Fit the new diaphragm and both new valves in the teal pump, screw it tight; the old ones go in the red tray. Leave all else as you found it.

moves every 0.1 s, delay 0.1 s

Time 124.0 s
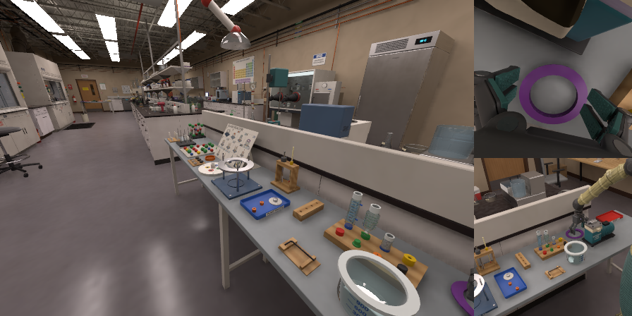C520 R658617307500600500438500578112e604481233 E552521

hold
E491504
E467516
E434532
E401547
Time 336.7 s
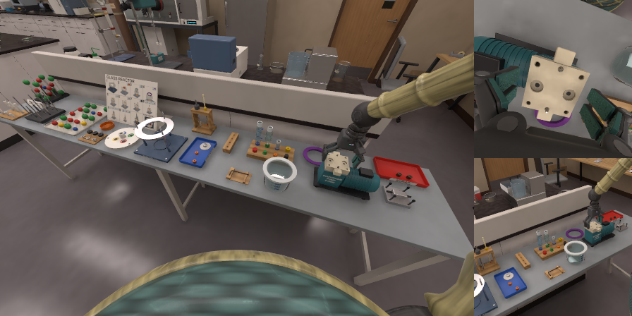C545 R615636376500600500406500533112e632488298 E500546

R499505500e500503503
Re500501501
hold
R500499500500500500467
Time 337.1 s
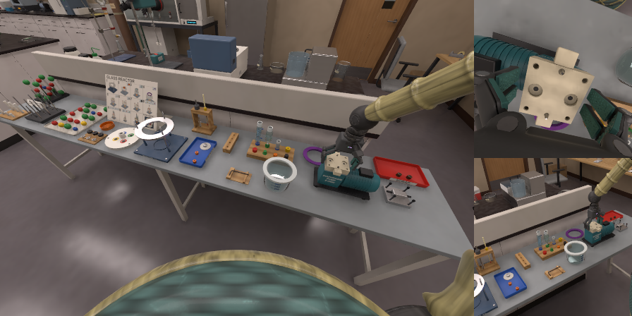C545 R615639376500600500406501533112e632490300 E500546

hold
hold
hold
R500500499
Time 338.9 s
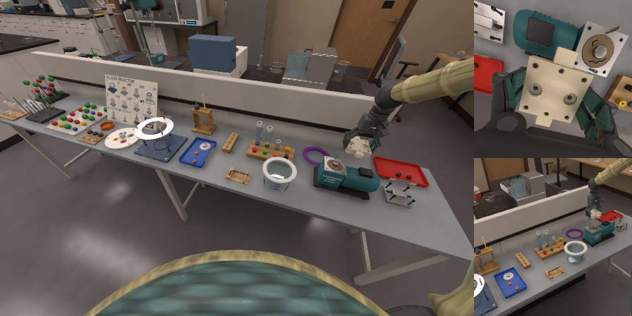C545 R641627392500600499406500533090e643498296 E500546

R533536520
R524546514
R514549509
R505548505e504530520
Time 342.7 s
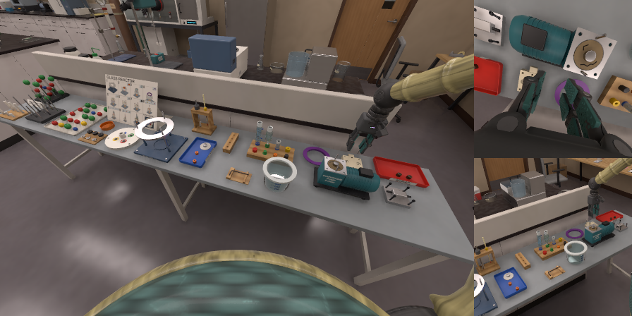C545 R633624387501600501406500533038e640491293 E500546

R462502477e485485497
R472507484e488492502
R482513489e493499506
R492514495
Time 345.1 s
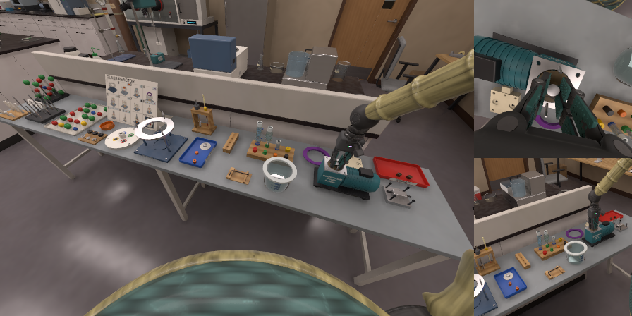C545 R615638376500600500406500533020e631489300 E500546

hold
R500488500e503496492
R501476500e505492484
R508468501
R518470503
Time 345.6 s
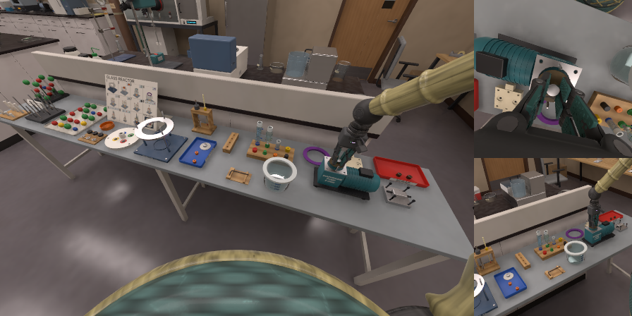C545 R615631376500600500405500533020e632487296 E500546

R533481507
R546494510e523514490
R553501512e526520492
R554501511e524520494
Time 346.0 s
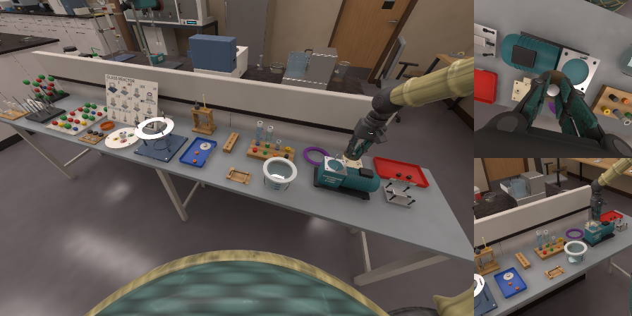C545 R631625380499600500406500533020e639488289 E500546

R552499511e521519496
R550498511e519518498
R551500511e518519499
R553501511e517521500
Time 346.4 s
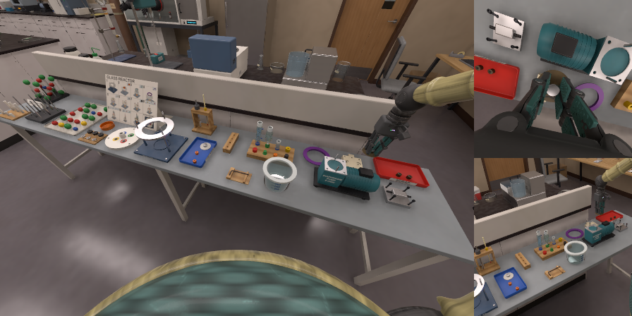C545 R654625385499600500406500533020e650497286 E500546

R553501511e515522502
R551501511500500499500e514522504
R550505511e513525508
R548513511e512528511
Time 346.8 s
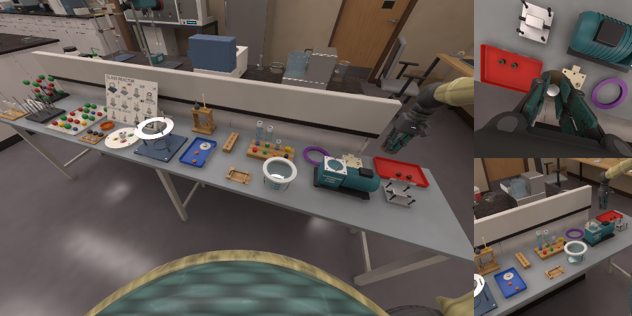C545 R677625390499600500405500533020e657507287 E500546

R544524510e511531514
R538533509e510533516
R527539506
R517541504
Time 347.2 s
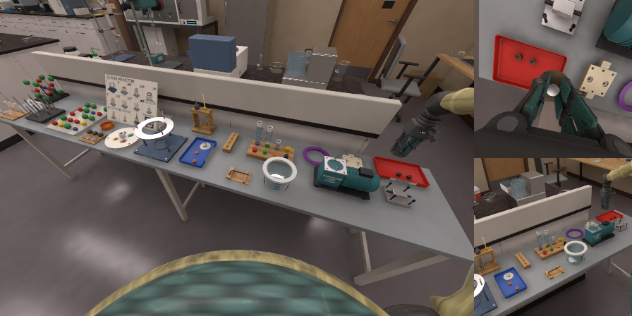C545 R696637394499600499406500533020e662520292 E500546

R508537502
R501530501
R498520500
R496512500
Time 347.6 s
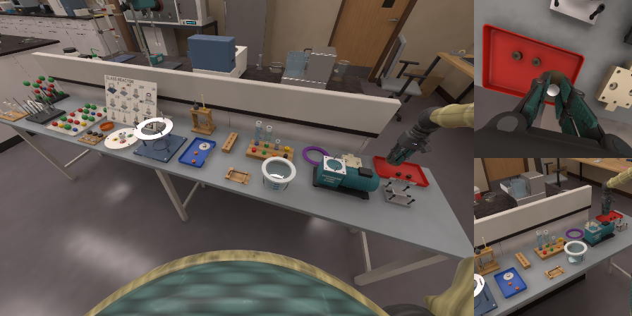C545 R698653394500600499406500533020e661530298 E500546

R496504500
hold
hold
hold
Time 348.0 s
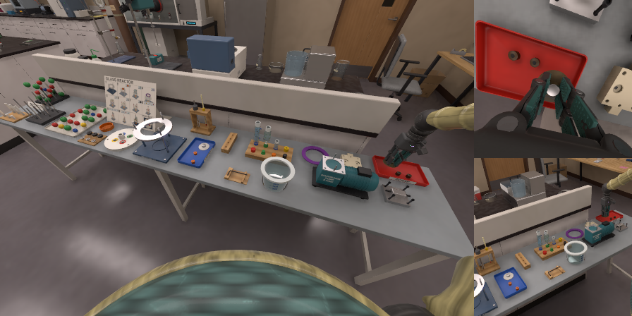C545 R696655394500600500406500533020e659531299 E500546

hold
hold
R498501500
R498501499
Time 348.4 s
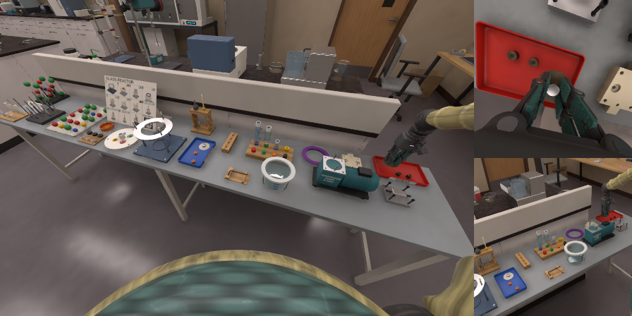C545 R697655395500600500406500533020e660530300 E500546

hold
hold
hold
R502502500
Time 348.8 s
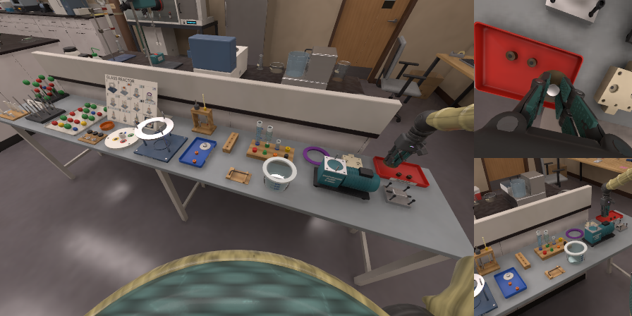C545 R698654394500600500406500533020e663531300 E500546

R502506500
R500514499e503510502
R498517499e503512504
R498517499e502511504
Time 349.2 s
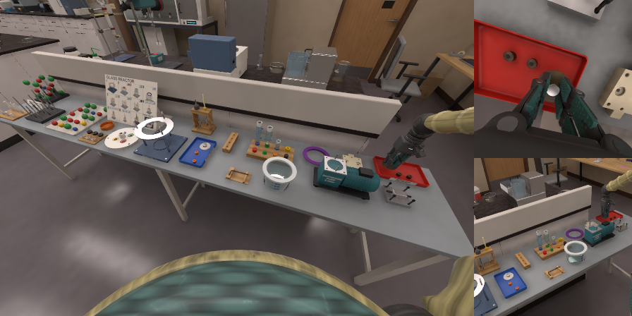C545 R699659394500600500406500533020e663534300 E500546

R498513500
R498511499
R498506500
hold
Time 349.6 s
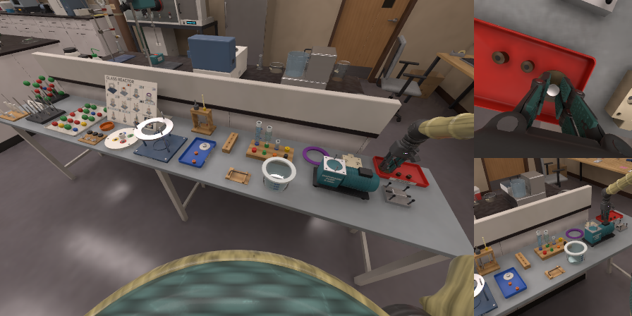C545 R698666394500600500406500533020e662538302 E500546

R498500499500500500516
hold
hold
hold
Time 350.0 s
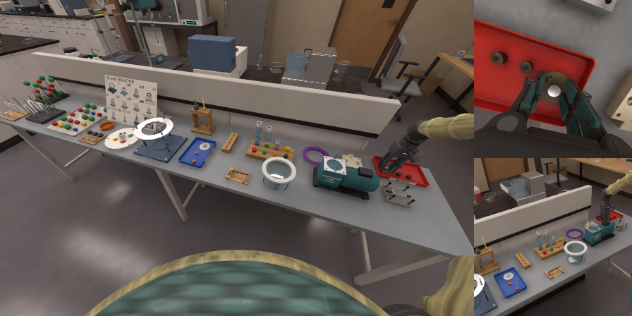C545 R698666394500600500406500533036e662538302 E500546

R500500500
hold
hold
hold
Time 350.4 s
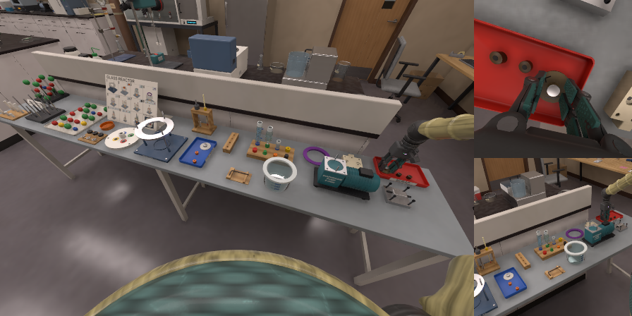C545 R699666394500600500406500533036e664538302 E500546

hold
R500498500500500500510
R499487500
R499473500
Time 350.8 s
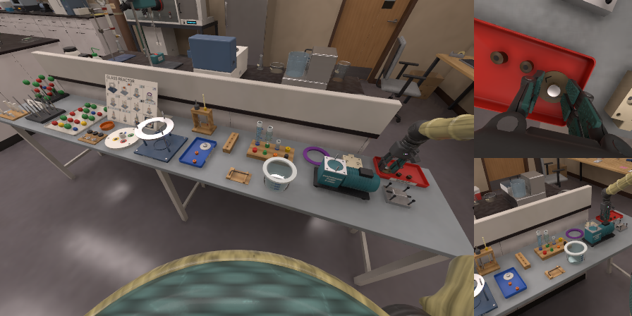C545 R699665394500600500405500533047e664539302 E500546

R498457500
R495447500e498472485
R488443501e496470484
R480445501e493470487
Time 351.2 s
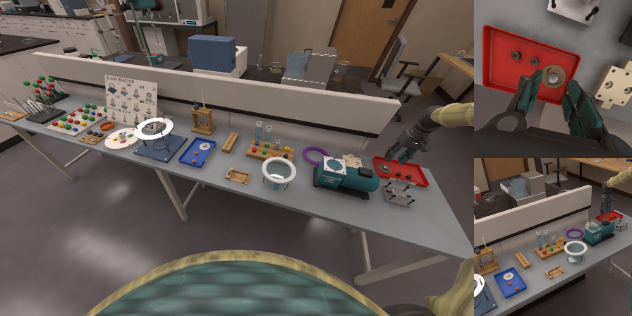C545 R697647394500600500406499533047e662529297 E500546

R468451502e490470490
R458458503e487471494
R449470504e486475499
R444481505e485480503
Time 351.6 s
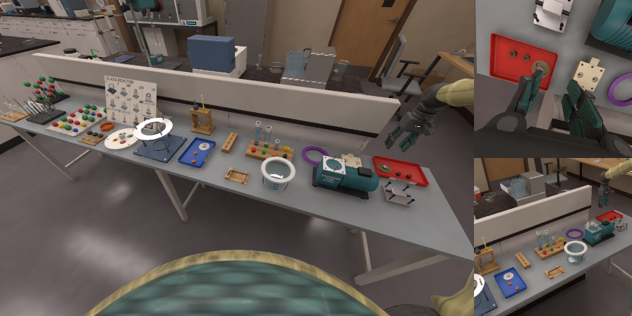C545 R682628395500600501405500533047e655514292 E500546

R442491505e484484507
R442497505e484487510
R443500504e484489511
R446502504e482489512
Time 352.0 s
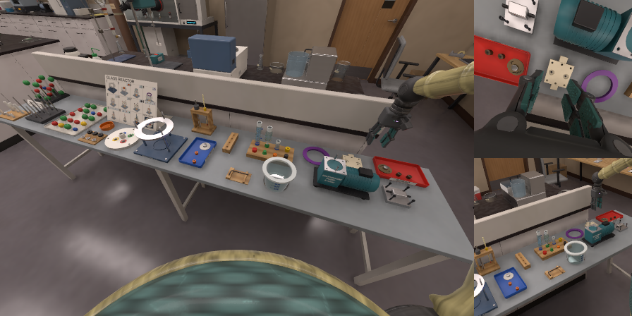C545 R659624397501600500405501533047e650504295 E500546

R448503504e479488513
R446502504e477487513
R442499504e476487514
R441497504e474487515
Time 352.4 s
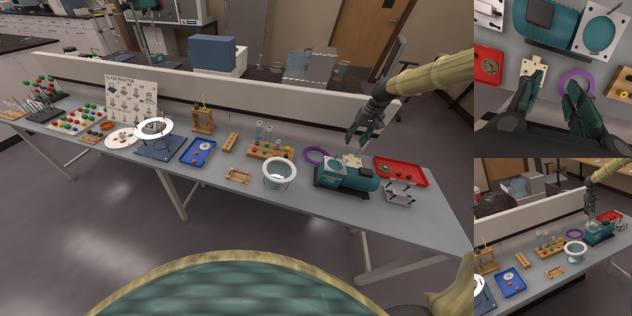C545 R635625399500600500405500533047e639498300 E500546

R442498504e473489516
R443500505e472490516
R444501505e471491516
R443499505e470491516
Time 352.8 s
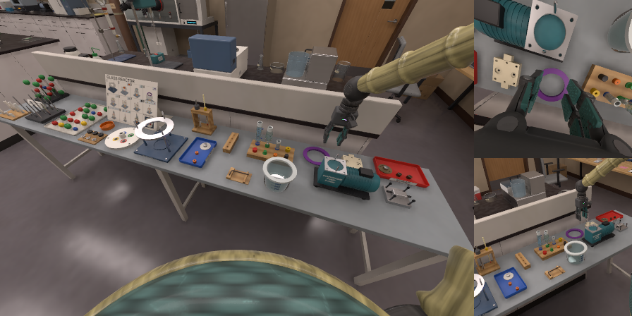C545 R611624401500600500405500533047e628492307 E500546

R442499504e469492515
R443499504e468493515
R443500504e468495515
R443500505e467495515
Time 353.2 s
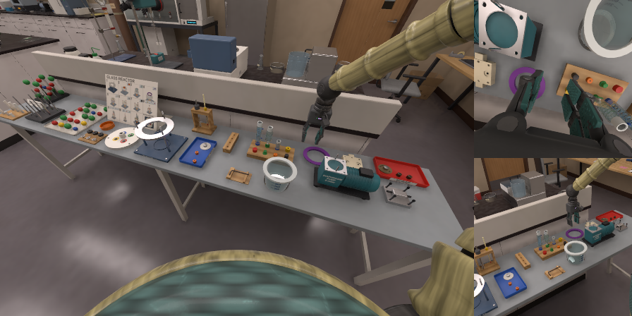C545 R586624403500600500406500533047e613489315 E500546

R444499505e466497515
R443499506e465498515
R443499508e465500515
R444500509e465502515
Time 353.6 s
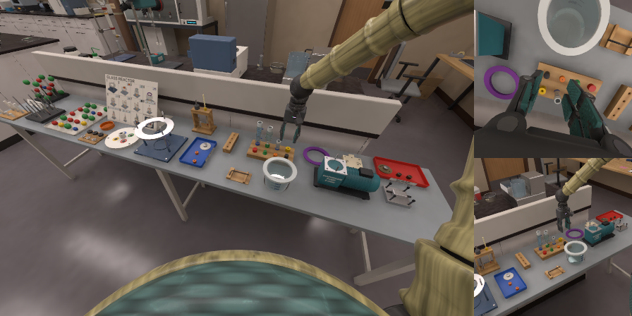C545 R558624406500600499406500533047e594487323 E500546

R445500510e464504515
R445500511e464505514
R445500512e465508515
R445499514e464509514
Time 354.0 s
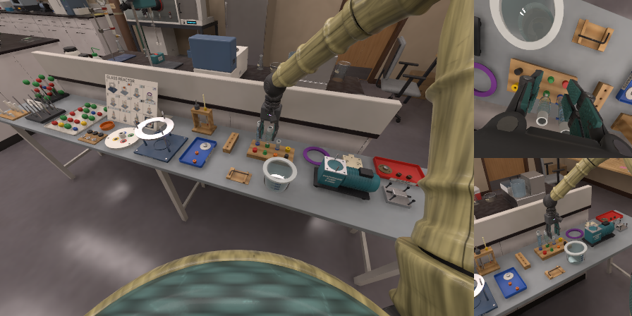C545 R537624410500600499406500533047e581488328 E500546

R445500516e464511514
R445500517e464513514
R447500518e464515514
R447500519e464517513
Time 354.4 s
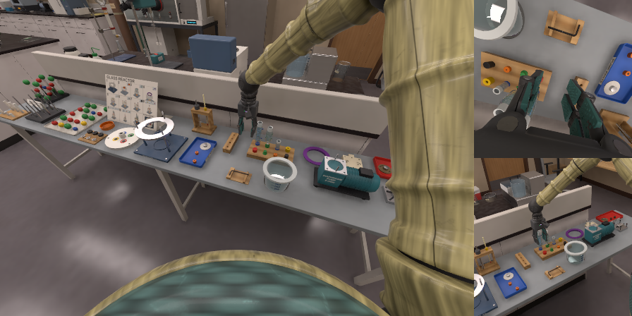C545 R514624417500600499405501533047e565493334 E500546

R447500520501499500500e464520513
R446500520e464521512
R447501520e463523512
R447501520e463526512
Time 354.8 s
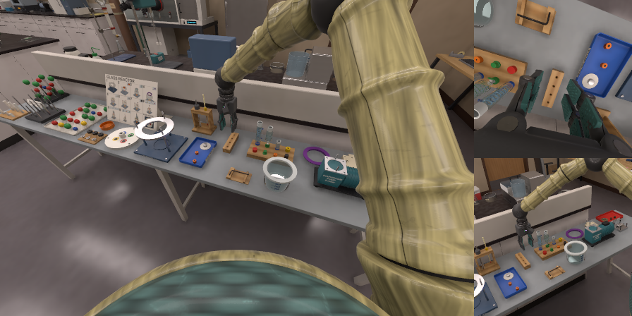C545 R490624426501600499405501532047e549502340 E500546

R448506520e463531512
R450513519
R454524517
R461534515
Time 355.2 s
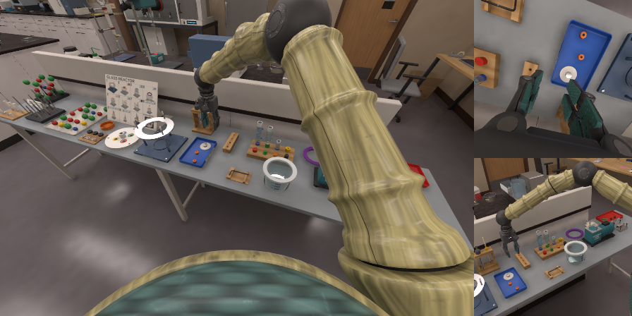C545 R468628434500600499405501532047e532515345 E500546

R472543511
R483547507
R492543503
R498535502
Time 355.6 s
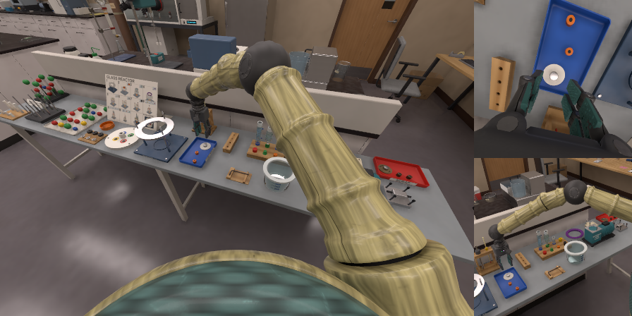C545 R457647438500600499405501532047e520534350 E500546

R500525500e501516505
R501516500
R502507500
R501502500
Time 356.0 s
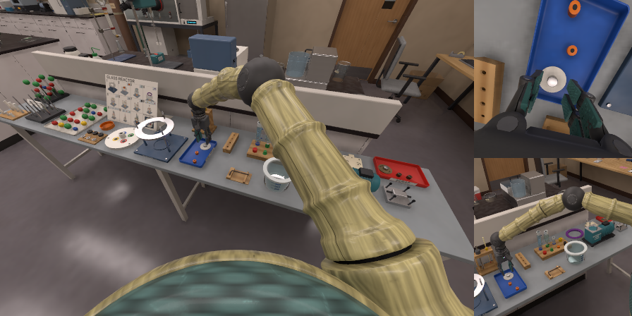C545 R457656438500600500405500532047e519542352 E500546

hold
hold
hold
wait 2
R501499500
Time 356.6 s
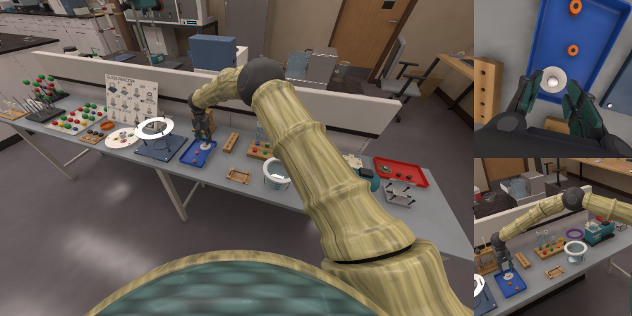C545 R457657438500600500405500532047e519543352 E500546

hold
R501499500
hold
hold
R500507500500500500489
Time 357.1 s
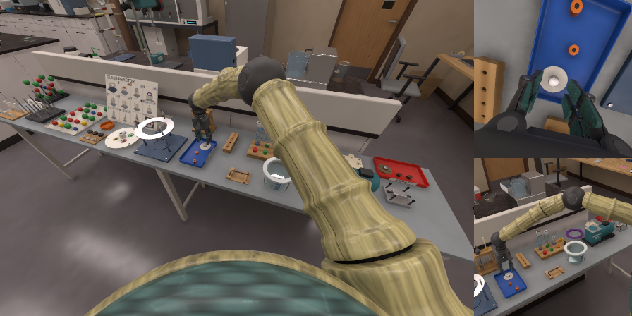C545 R457656438500600500405500532047e520542352 E500546

R499514500
R499517500
R500515501
R500511500
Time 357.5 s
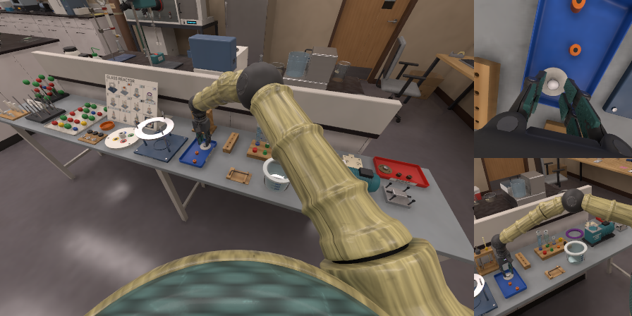C545 R457661438500600500405500532036e519546353 E500546

R500509499
R500506499
R500502500
hold
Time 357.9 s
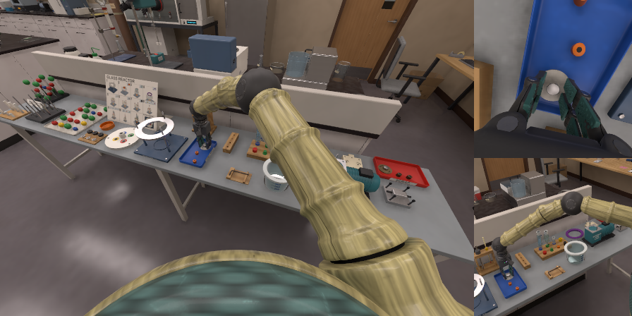C545 R457665438500600500405500532036e518549353 E500546

R500499500500500500477
hold
hold
hold
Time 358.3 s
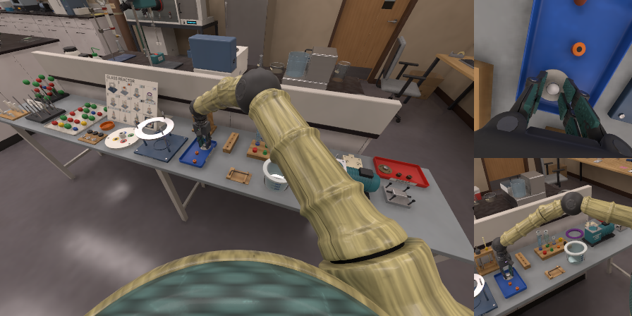C545 R457665439500600500405500532024e518549353 E500546

hold
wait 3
R500488500
R500474500
R501459499
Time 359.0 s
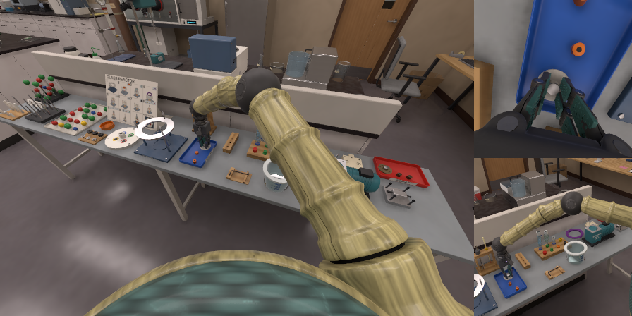C545 R457664438500600500405500532021e518547353 E500546

R502450499
R505446498e511464492
R511447495e516463492
R520451492
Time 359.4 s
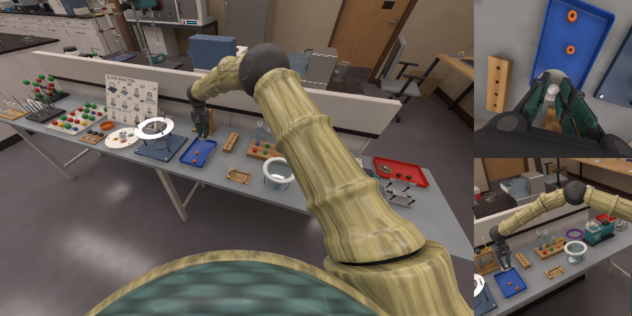C545 R459641438500600500405500532021e523529349 E500546

R529456489
R538466485
R545476483
R549487482e539467489
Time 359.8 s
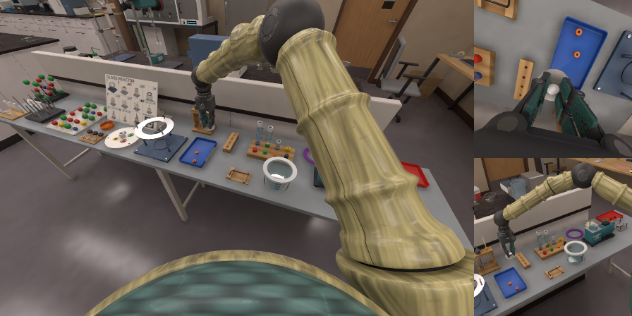C545 R470625434500600501405500532021e532514345 E500546

R551494481e540472490
R552498480499501500500e538475489
R552500480e537477488
R551500480e536480488
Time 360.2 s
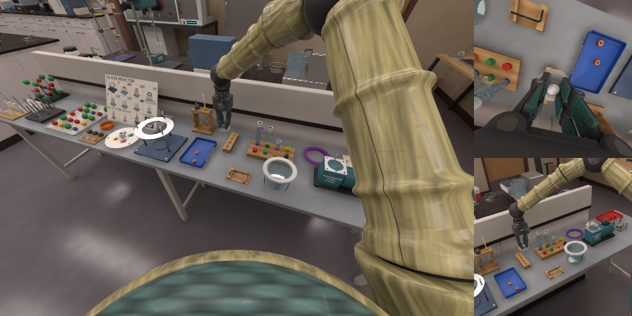C545 R491621425500600500405500532021e548501339 E500546

R551500480e535481487
R552500480e535483486
R551499480e535484486
R551499480e535486485
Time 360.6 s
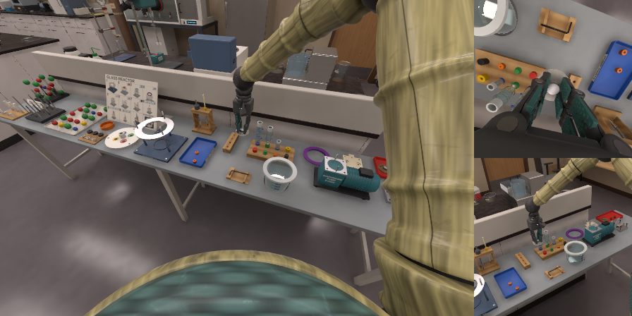C545 R514622417499600500405499533021e564493334 E500546

R551499481e535487484
R551500480e535489483
R551500480e535490483
R551499480e534491482
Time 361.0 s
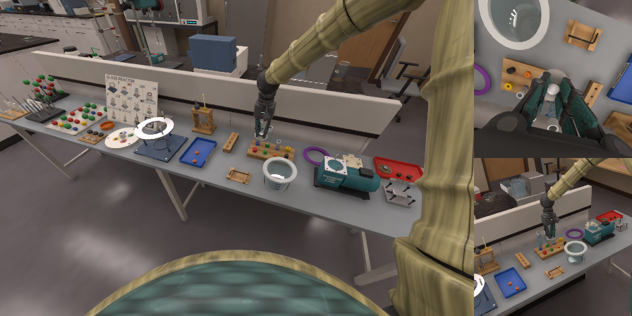C545 R536622408499600500405499533021e580487327 E500546

R550499480e534491481
R550500480e534493481
R551499480e533494480
R551499480e533495479
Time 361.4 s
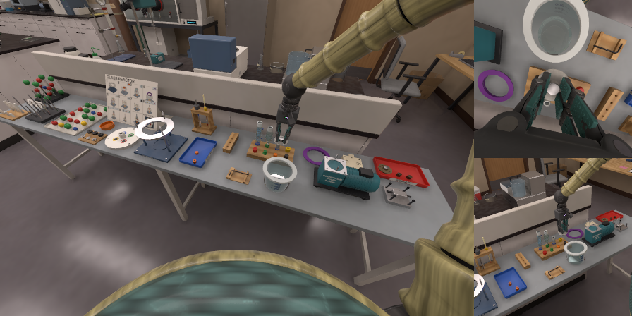C545 R558622400499600500405499533021e595483318 E500546

R550499481e533496478
R550500480e532498478
R551500480e532499476
R551499480e531500476
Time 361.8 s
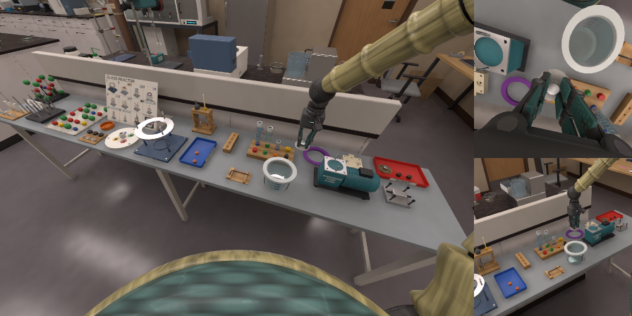C545 R580622391499600500405499533021e611482309 E500546

R550499481e530500476
R548499482e528501476
R545500483e526503477
R537502485e521503482
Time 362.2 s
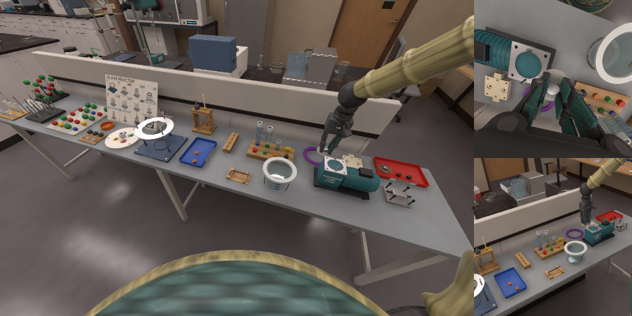C545 R602622383499600500405499533021e625482297 E500546

R528505489e515503489
R516508494e507504498
R505509498
R500506499
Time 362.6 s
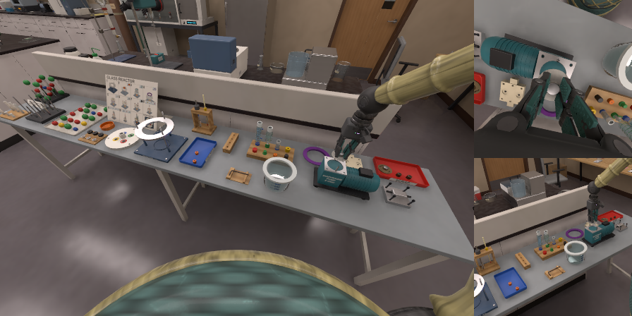C545 R615624378499600500405499533021e632484292 E500546

hold
hold
hold
hold
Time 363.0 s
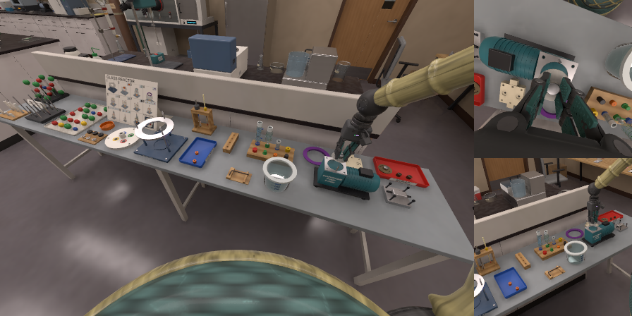C545 R615626378500600500405500533021e632484293 E500546

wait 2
R499500500
R498500500
hold
R499499500
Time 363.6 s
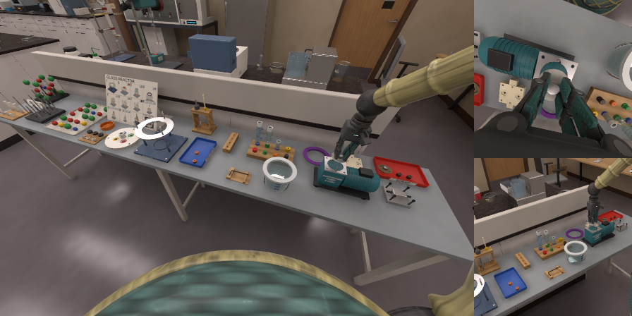C545 R615626378500600500405500533021e632484293 E500546

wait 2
R499502497
R499504494
R499506495
R499507498
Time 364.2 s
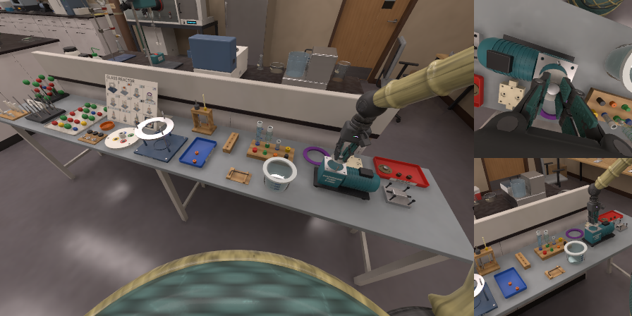C545 R615627377500600500405500533021e632484293 E500546

R499509500
R500510501
R500511500
R499512500
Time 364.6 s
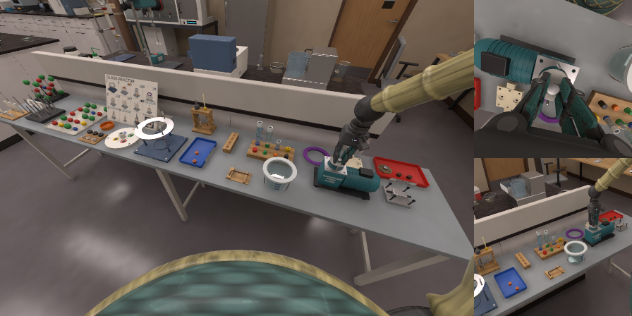C545 R615631376500600500405500533021e631485295 E500546

R499511500
R499510500e502506505
R500508500
R500506500
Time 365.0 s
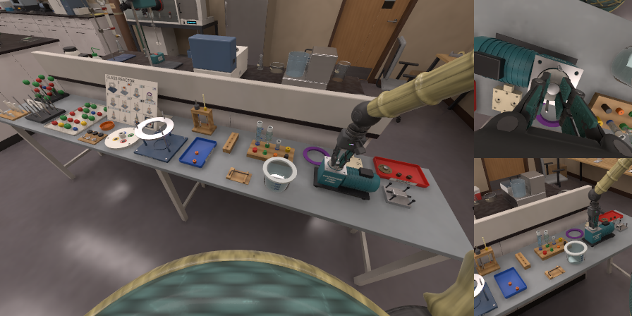C545 R615636376500600500405500533021e631488299 E500546

R499503500
hold
hold
hold
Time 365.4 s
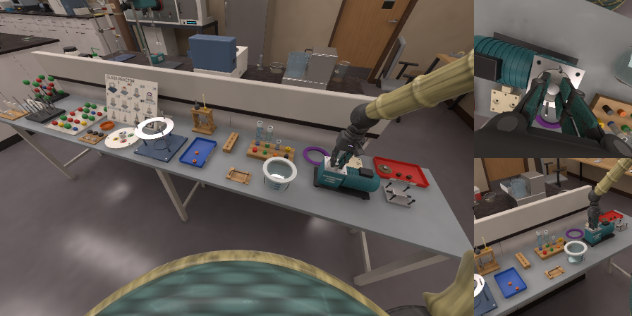C545 R615637377500600500405500533021e631488299 E500546

R500500500
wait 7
R500500500500500500515
hold
hold
R499499500
